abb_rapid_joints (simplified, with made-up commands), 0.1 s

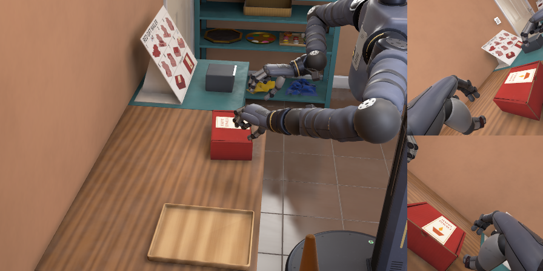R joints 50 58 -100 143 -31 -74 93, 413 -127 946, 54 15 -83, 80 21 56, 50, tips 15 14 124, 24 79 125, 6 79 125, -10 40 66, -21 40 59. L joints 99 79 -135 135 -34 -23 107, 438 187 973, 43 -32 -85, -68 51 -53, 36, tips 15 -21 125, 24 -73 125, 6 -73 126, -10 -40 66, -22 -39 60. Torso joints 728. Base. Camera 360 1552 1763, 13 -85 -51, -99 -15 0
T_ROB_R: MoveAbsJ [49.9,58.5,-99.5,143.1,-30.7,-73.6,92.9], v10, fine, tool0;
T_ROB_R: g_MoveTo 50.0;
T_ROB_R: Set_thumb [15.0,14.4,124.2];
T_ROB_R: Set_index [23.9,79.5,124.9];
T_ROB_R: Set_middle [6.1,79.3,125.4];
T_ROB_R: Set_ring [-10.2,40.1,65.8];
T_ROB_R: Set_little [-21.4,39.6,59.1];
T_ROB_L: MoveAbsJ [98.8,79.4,-134.9,135.3,-33.6,-23.2,107.0], v10, fine, tool0;
T_ROB_L: g_MoveTo 36.5;
T_ROB_L: Set_thumb [14.9,-21.2,124.9];
T_ROB_L: Set_index [23.5,-72.6,125.0];
T_ROB_L: Set_middle [6.5,-72.8,125.7];
T_ROB_L: Set_ring [-10.1,-40.3,65.7];
T_ROB_L: Set_little [-21.7,-39.1,59.9];
Set_torso [728.1];
Set_base [0.0,0.0,0.0];

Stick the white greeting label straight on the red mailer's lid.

T_ROB_R: MoveAbsJ [49.3,71.4,-100.5,143.5,-40.6,-61.4,101.0], v600, fine, tool0;
T_ROB_R: g_MoveTo 49.5;
T_ROB_R: Set_thumb [15.1,14.5,124.2];
T_ROB_R: Set_middle [5.9,79.0,125.2];
T_ROB_R: Set_ring [-10.3,40.0,65.8];
T_ROB_R: Set_little [-21.1,39.6,59.2];
T_ROB_L: MoveAbsJ [98.8,79.4,-135.0,135.3,-33.6,-23.2,107.0], v10, fine, tool0;
T_ROB_L: g_MoveTo 36.1;
T_ROB_L: Set_thumb [14.8,-21.2,124.9];
T_ROB_L: Set_index [23.5,-72.7,125.0];
T_ROB_L: Set_middle [6.5,-72.7,125.7];
T_ROB_L: Set_ring [-10.1,-40.4,65.5];
T_ROB_L: Set_little [-20.7,-39.2,59.1];
